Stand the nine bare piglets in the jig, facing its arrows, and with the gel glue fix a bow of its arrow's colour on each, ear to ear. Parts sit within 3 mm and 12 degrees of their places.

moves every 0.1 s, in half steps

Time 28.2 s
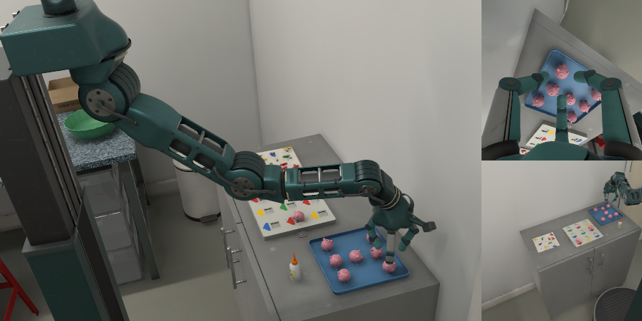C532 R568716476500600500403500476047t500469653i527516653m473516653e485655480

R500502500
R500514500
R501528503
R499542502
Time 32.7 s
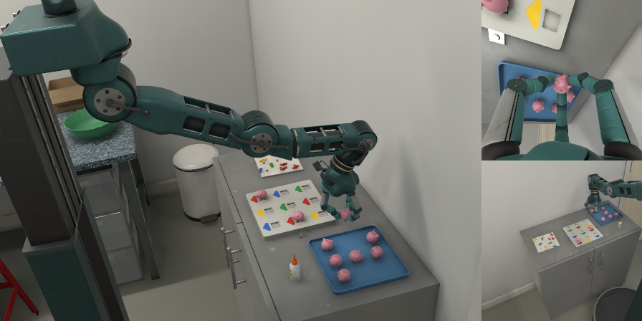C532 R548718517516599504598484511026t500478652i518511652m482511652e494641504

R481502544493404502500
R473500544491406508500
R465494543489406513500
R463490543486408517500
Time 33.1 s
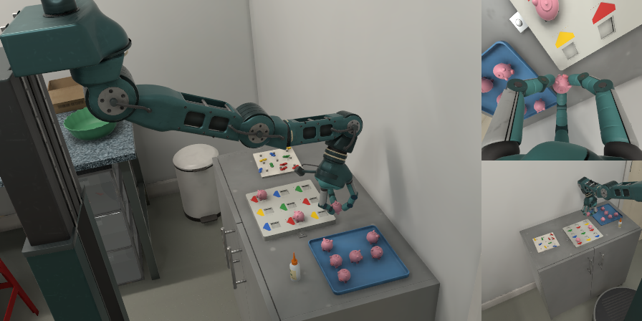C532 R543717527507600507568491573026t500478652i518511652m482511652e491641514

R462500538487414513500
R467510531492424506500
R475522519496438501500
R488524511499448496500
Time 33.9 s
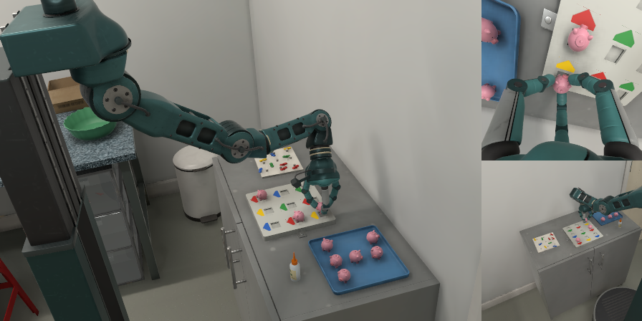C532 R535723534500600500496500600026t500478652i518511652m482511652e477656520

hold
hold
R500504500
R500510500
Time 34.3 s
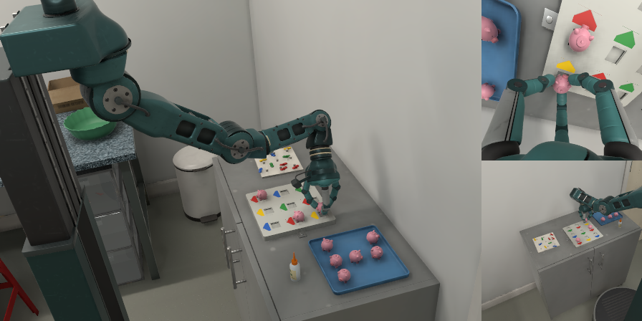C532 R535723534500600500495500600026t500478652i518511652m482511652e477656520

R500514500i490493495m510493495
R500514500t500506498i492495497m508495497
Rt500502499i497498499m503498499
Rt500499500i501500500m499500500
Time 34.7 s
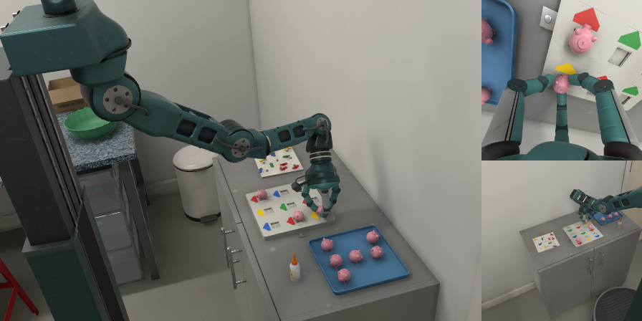C532 R535726534500600500495500600027t500478652i519511653m481511653e478655521

Rt500499500
Rt500498500i501501500m499501500
Rt500498500i502501500m498501500
Rt500495500i506503500m494503500
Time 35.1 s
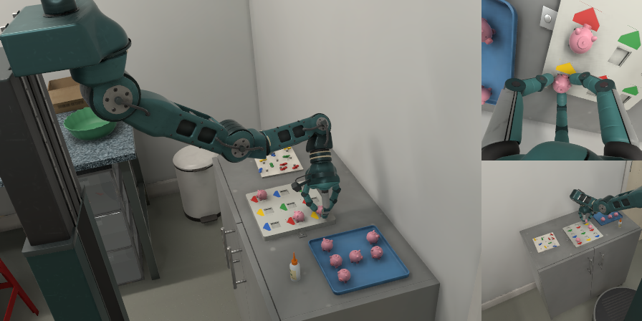C532 R535726534500600500495500600032t500475652i521512653m479512653e478655521

Rt500495500
hold
hold
Rt500499500
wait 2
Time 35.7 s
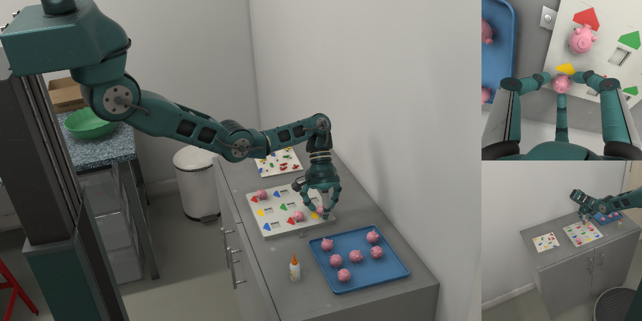C532 R535726534500600500495500600043t500470652i526515653m474515653e478655521

R500488500
R501474498t500498500i502501500m498501500
R501456490500502500500
R505444477500504500500
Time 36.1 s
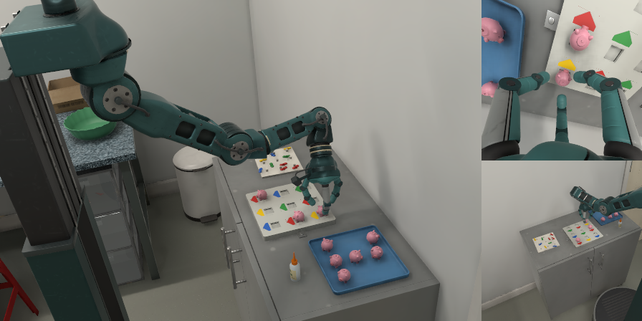C532 R535719533500600500496500600046t500468652i527516653m473516653e477656520

R516448444500506500500
R526462414500506500500
R532482395499506502500
R531494390499508502500
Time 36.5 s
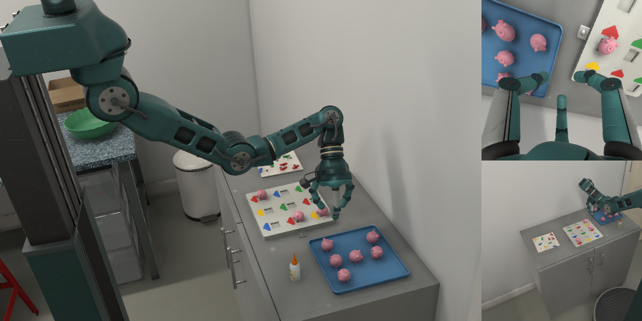C532 R541712514500600500501500600047t500468652i527516653m473516653e479658511

R533500391500508500500
R532502395500508500500
R529506404498506499500
R525510418498504499500
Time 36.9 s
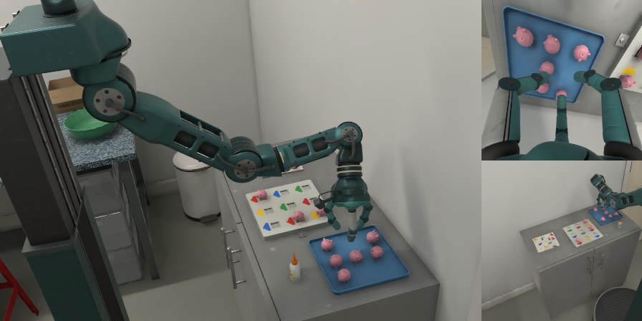C532 R547713493499600500506500600047t500468652i527516653m473516653e483657501

R516514444499504497500
R508516469
R503512490
R501504498
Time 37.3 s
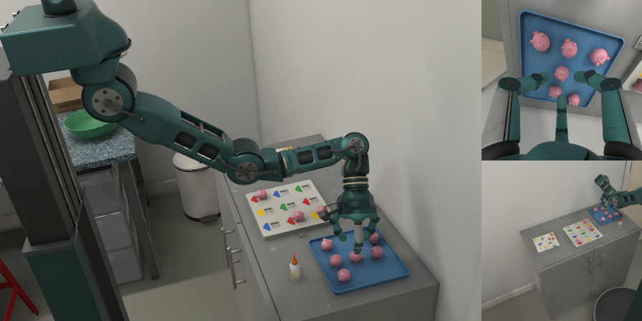C532 R549716487500600500507500600047t500468652i527516653m473516653e485656497

R499500502500500500500
R500500500
hold
hold
R502512501
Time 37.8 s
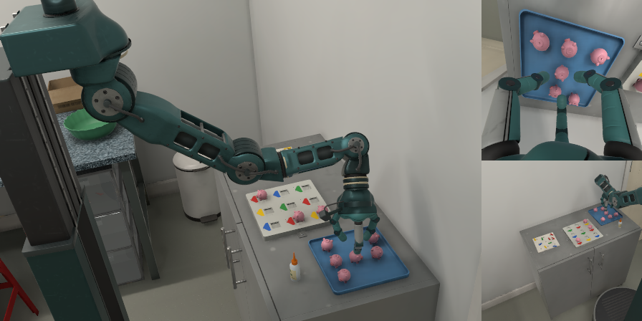C532 R549716487500600500507500600047t500468652i527516653m473516653e485656497

R501528503
R499544502
R502550501
R500542500
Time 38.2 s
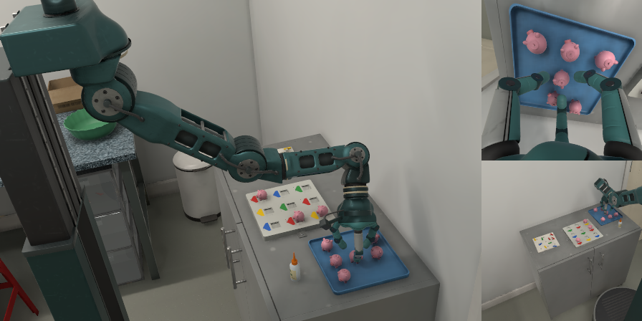C532 R549724487500600500507500600047t500468652i528516653m473516653e486654497

R500528500
hold
R500502500
hold
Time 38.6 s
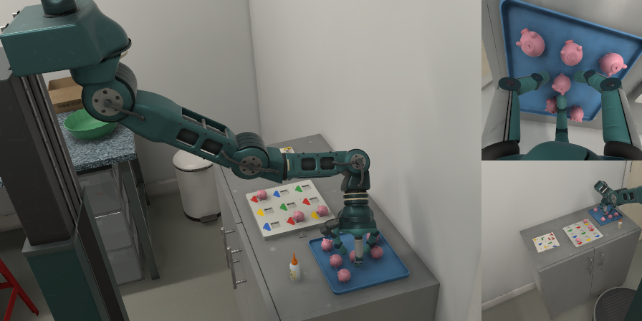C532 R549728487500600500507500600047t500468652i527516653m473516653e487652497

Rt500502500i497498500m503498500
R500500500t500505500i495497500m505497500
Ri495497500m505497500
Rt500505500i495497499m505497499
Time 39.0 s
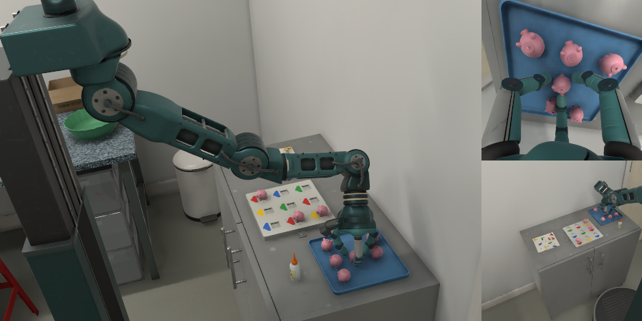C532 R549728487500600500507500600038t500472652i523514653m477513653e487653497

Rt500505500i495497499m505497499
Rt500505500i495497500m505497500
Rt500505500
Rt500501500i499500500m501500500
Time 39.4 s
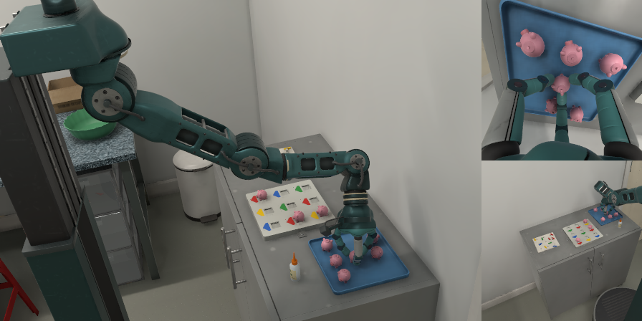C532 R549728487500600500507500600028t500477653i519511653m481511653e487653497

Rt500503498i495497497m505497497
Rt500506497i491495495m509495495
Rt500509496i489494494m511494494
Rt500508497i490494495m510494495
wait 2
R500488500
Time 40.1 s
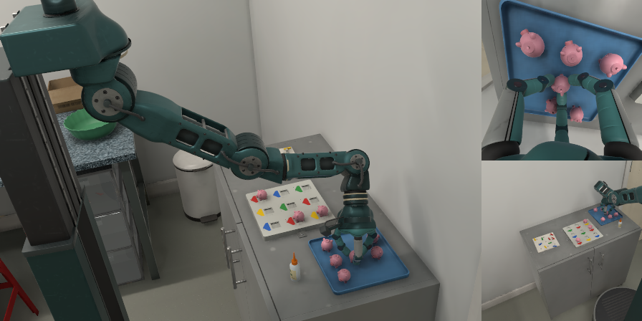C532 R549728487500600500507500600026t500478652i518510652m482510652e487653497

R503476499500502500500
R509468499503510505500
R517464499506520506500
R540462498511534491500
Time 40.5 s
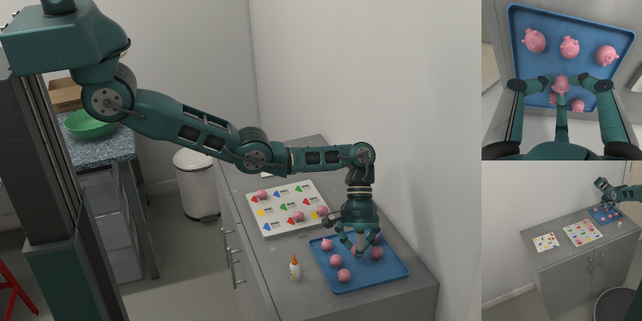C532 R551722487498600502515498599026t500478652i518510652m482510652e491647496

R564462497517548472500
R579452496521556461500
R585442498522558459500
R584436508521558461500
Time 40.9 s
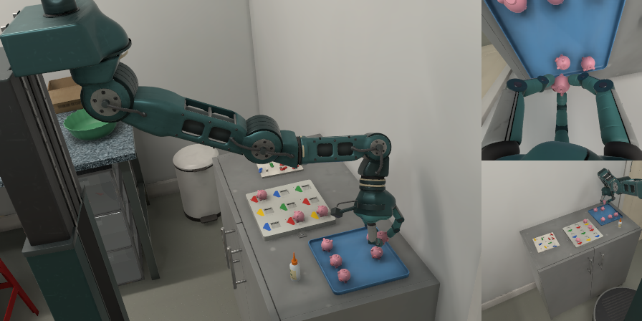C532 R567712487525596512548477585026t500478652i518510652m482510652e496639492

R579438523522556463500
R559456553524550472500
R536478583524542478500
R511502602523534488500
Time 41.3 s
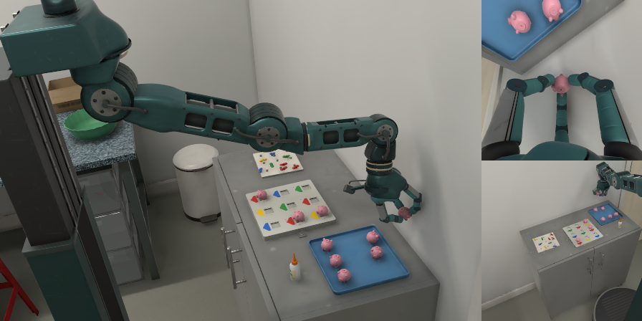C532 R581702497550586513567453557026t500478652i518510652m482510652e499633495

R491522606521530494500
R485522611518524497500
R482524614517520499500
R478518613516520501500
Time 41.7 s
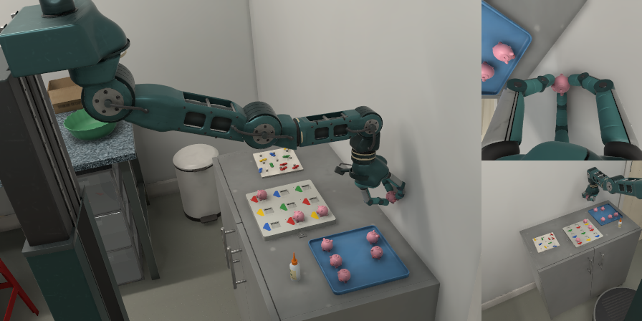C532 R577706519555583513575444535026t500478652i518510652m482510652e496637505

R475512612516520503500
R471504610516520503500
R467498607516520503500
R464492606515520505500
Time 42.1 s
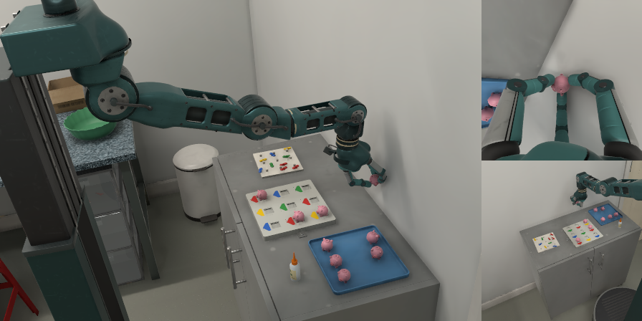C532 R571707543556582514580443516026t500478652i518510652m482510652e493637516

R462486603515520505500
R461482601517522507500
R459478600518524508500
R458470598518528510500
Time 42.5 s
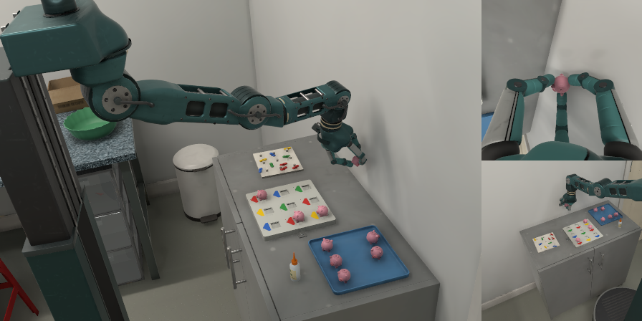C532 R563704565554583514584446496026t500478652i518510652m482510652e489635525

R452470592517530514500
R440488575516538522500
R426518552514546530500
R424544513509552538500
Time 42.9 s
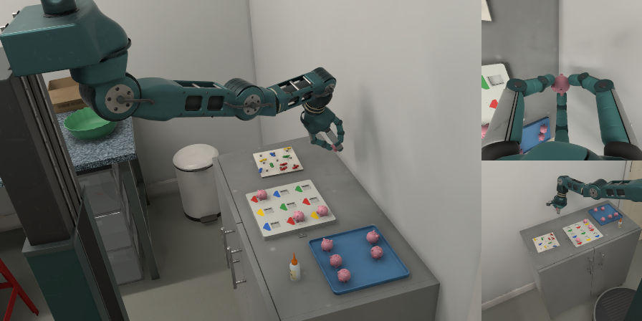C532 R550702581545589509586461466026t500478652i518510652m482510652e486633533

R429562479505558544500
R433566455502562547500
R435562447499562548500
R442550452499558544500i491493496m509494496
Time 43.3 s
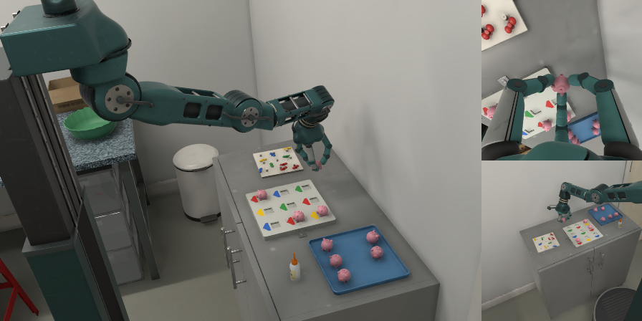C532 R534715574514599497571488430026t500478652i518510652m482510652e484640529

R453540462499550535500i491493496m508494496
R471532478505532518500i491493496m509494496
R489524490508518501500i491493496m509494496
R497514497506508494500i491493496m509494496
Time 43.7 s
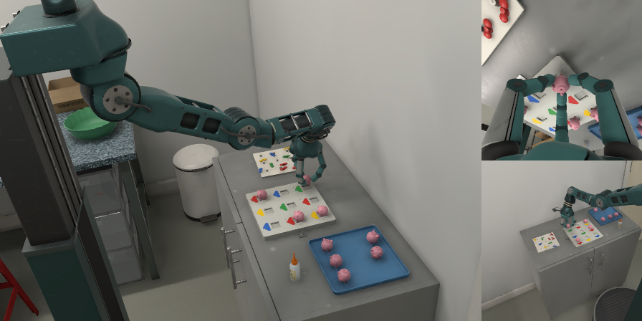C532 R527722568498600499551500414026t500478652i518510652m482510652e481650523

Ri491493496m509494496
Ri491493495m509494496
R500500500i491493495m509494496
Ri491493495m509494496
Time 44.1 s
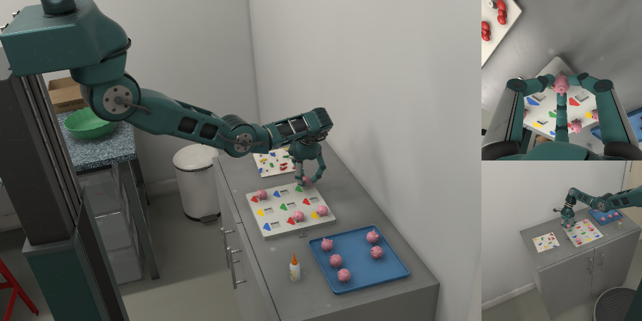C532 R527723568500600500550500413026t500478652i518510652m482510652e479652522

Ri491493496m509494496
Ri491493496m509494496
R499506497500496500500i491493496m509494496
R499512496500492500500i491493495m509494496
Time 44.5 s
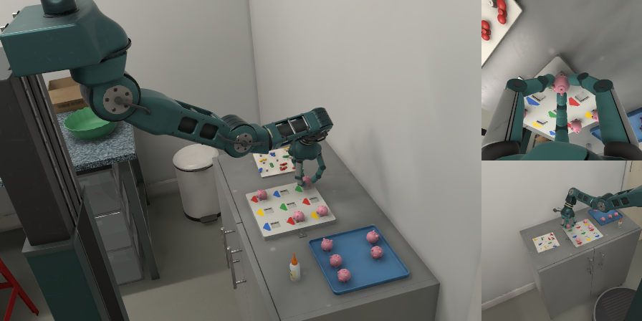C532 R527723568500600500551500414026t500478652i518510652m482510652e480652522

R501514496i491493495m509494496
R501512498t500506498i493495497m507495497
R500508500t500502499i498498499m502498499
Rt500499500i501500500m499500500
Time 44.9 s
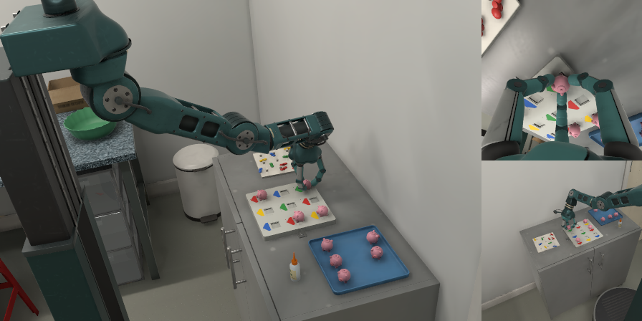C532 R527726568500600500553500415027t500478652i518511652m482511652e481650522

Rt500499500i501501500m499501500
Rt500498500i502501500m498501500
Rt500498500i502501500m498501500
Rt500494500i506503500m495503500
Rt500495500m495503500
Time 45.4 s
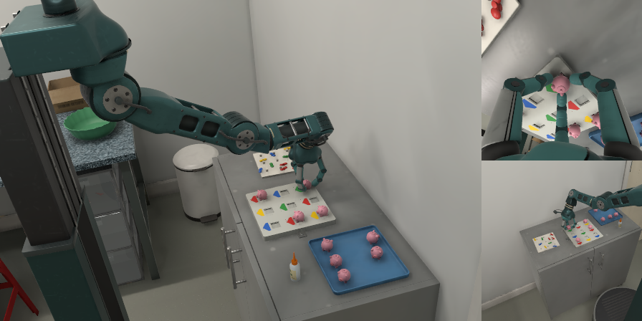C532 R527726568500600500553500415035t500474652i522513652m478512652e481650522

hold
hold
hold
hold
R502488501
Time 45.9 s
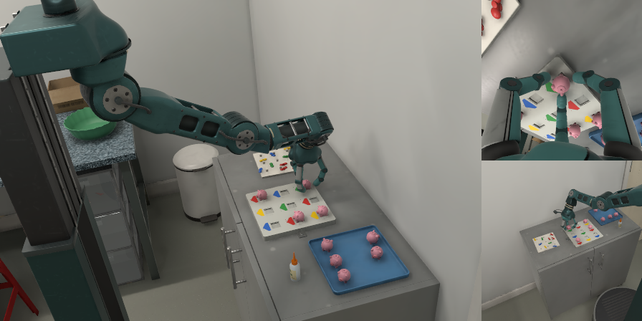C532 R527726568500600500553500415042t500470652i525515652m475515652e481650522

R501474498t500498500i502501500m498501500
R502456492500508500500
R501444477500518500500m498501500
R505448445500526500500
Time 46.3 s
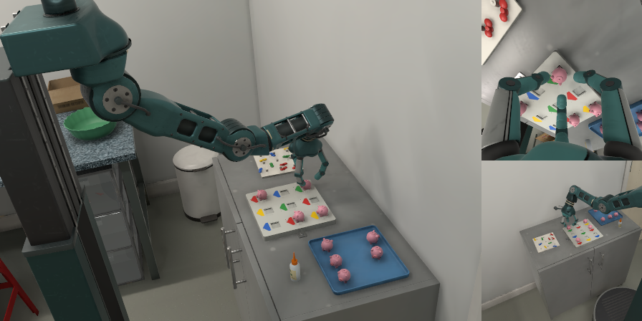C532 R528717566500600500548500412046t500468652i527516653m473516652e478655519

R507462412500532500500
R511480394499534502500
R513494389499536502500
R513500387500536500500
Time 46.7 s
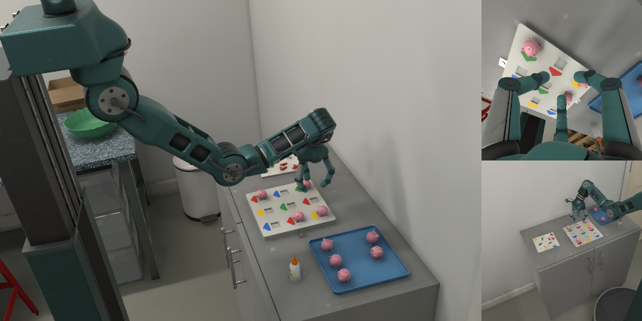C532 R530712545500600500525500403047t500468652i527516653m472516652e473665507

R511500388500536500500
R511500388498534499500
R513500389497534501500
R513502389499536502500
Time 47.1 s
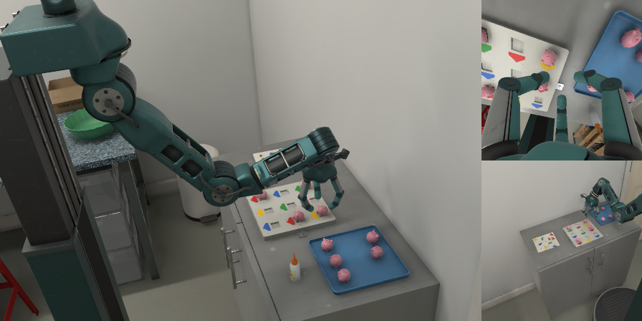C532 R532712521500600500499500400047t500468652i527516653m472516652e469670495

R513502389500536500500
R513502389498536499500
R512502390498534499500
R510506402498530499500
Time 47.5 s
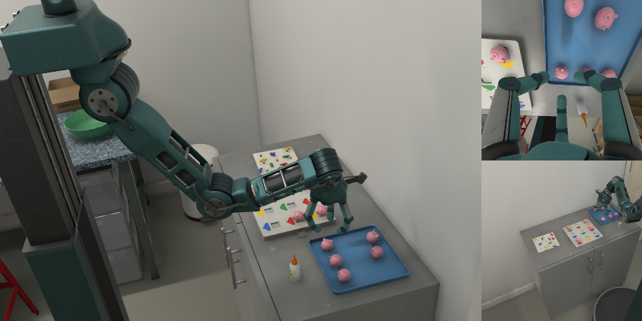C532 R535712498500600501473500404047t500468652i527516653m472516652e467672485

R507512418500526500500
R506516447500518500500
R503516472498512499500
R501510490
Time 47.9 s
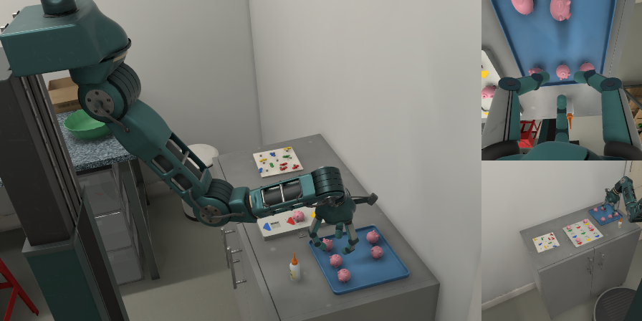C532 R536715485500600501459500409047t500468652i527516653m472516652e466672480

hold
hold
R501512503500494500500
R501526503500488500500
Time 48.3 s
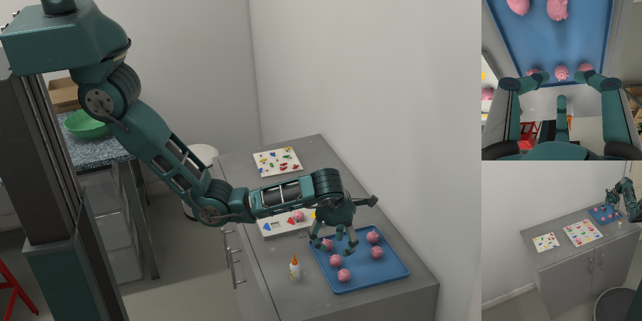C532 R536717485500600500460500408047t500468652i527516653m472516652e466672480

R500542500500488500500
R500550500
R500544500500498500500
R499530502
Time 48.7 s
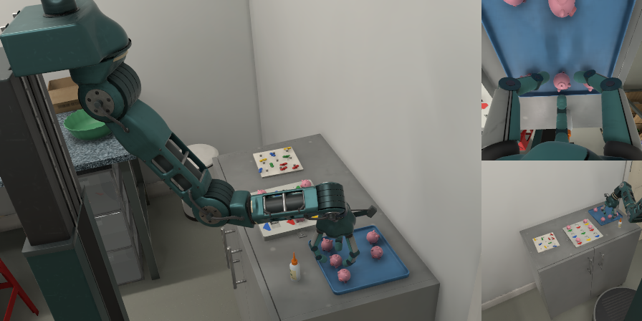C532 R536726485500600500465500406047t500468652i527516653m472516652e466672480

R500514500
hold
hold
Rt500502500i497499500m502499500
Rt500505500i496497500m504498500
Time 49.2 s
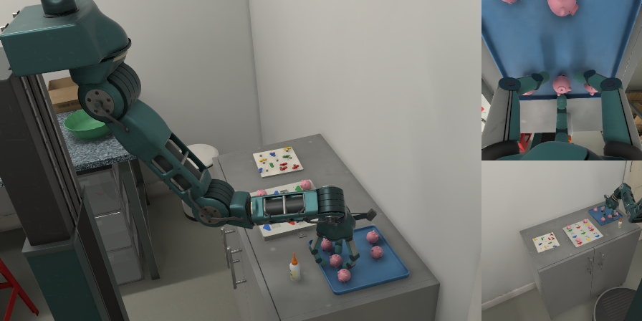C532 R536728485500600500465500406046t500469652i527516653m473516652e465672480

hold
Rt500504500i495497500m504498500
Rt500504500i496497500m504498500
Rt500504500i495497500m504498500
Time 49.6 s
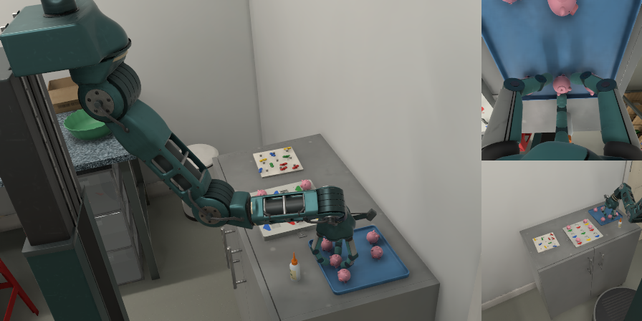C532 R536728485500600500465500406034t500475652i521512653m477513652e465672480

Rt500504500i495497500m504498500
Rt500504500i495497500m504498500
Rt500500501i499499500m501500500
Rt500503499i495497498m505497498
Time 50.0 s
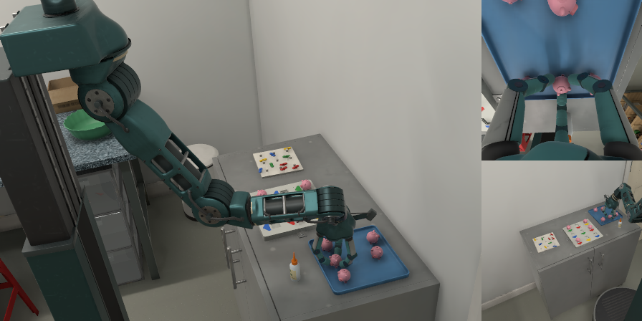C532 R536728485500600500465500406029t500477653i519511653m480512653e465672480

Rt500507497i491495495m509495496
Rt500509496i488493494m511493495
hold
hold
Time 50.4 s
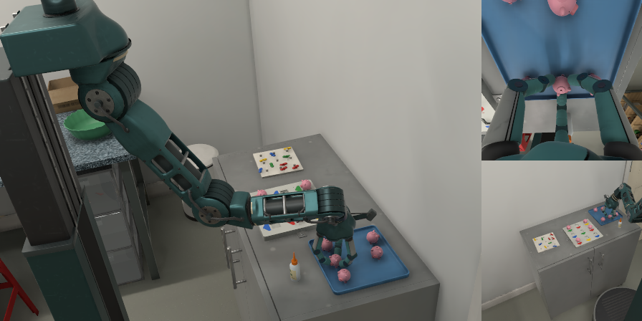C532 R536728485500600500465500406026t500479652i517510652m481511652e465672480

R500486500m510494495
R499472502499502497500
R501452511496510486500
R500440525491516476500
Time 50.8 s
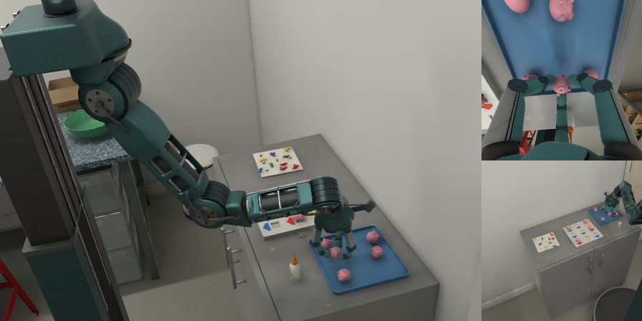C532 R537721486507600498461501408026t500479652i517510652m481511652e463674481

R506448561491518482500t500505498i493496497m507496497
R512466592495518496500t500506497i492495495m508495496
R511484611498516506500t500505498i493496497m507496497
R503496614501516509500
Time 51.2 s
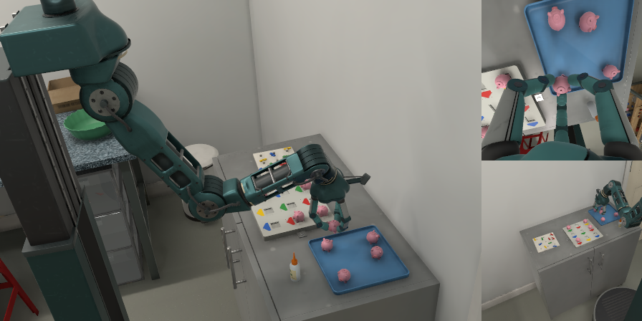C532 R538714506508599493450498413026t500478652i518510652m481511652e461675490

R487500613502516507500i493496497
R469500608503518503500
R452498602507518498500
R440500596510516495500
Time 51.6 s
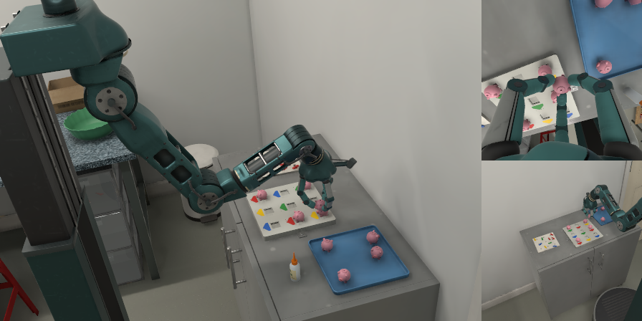C532 R531714528506600495439500421027t500478652i518510652m481511652e458676499

R429502589510516495500
R426506581511516497500
R432522566510516503500
R445538552505516510500
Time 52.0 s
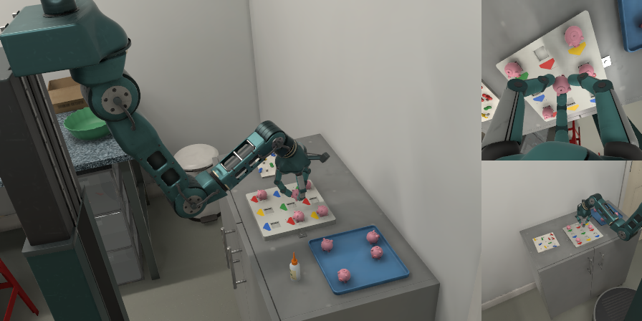C532 R516717544506600501430505429027t500478652i518510652m481511652e446681502

R469540532500514513500
R489532513499510510500
R499518502498504506500
R501504498499502502500
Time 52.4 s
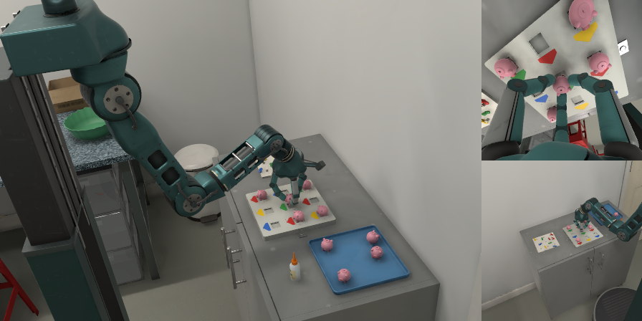C532 R514723547500600500426500433027t500478652i518510652m481511652e445681503

hold
hold
R500506500
R503514499
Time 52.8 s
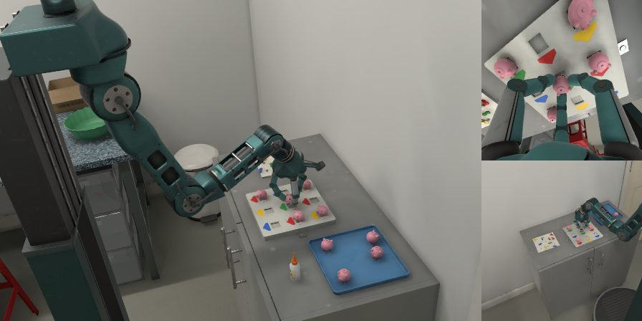C532 R513724547500600500425500433027t500478652i518510652m481511652e445681503

R503516499
R500512500t500504499i495496498m505497498
R500508500t500501499i498499499m502499499
Rt500499500i501500500m499500500
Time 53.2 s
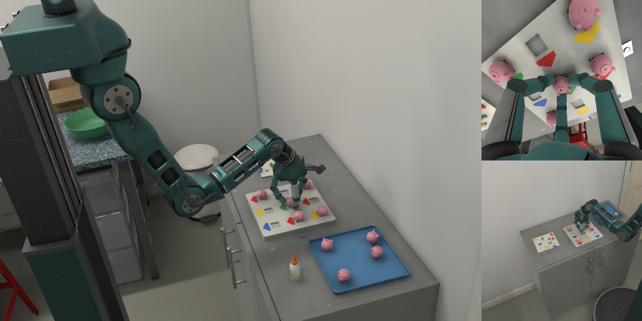C532 R514726547500600500426500433028t500478652i518511653m480511652e444681503

Rt500499500i501501500m499501500
Rt500498500i502501500m498501500
Rt500497500i502501500m498501500
Rt500494500i506503500m495503500
Ri506503500
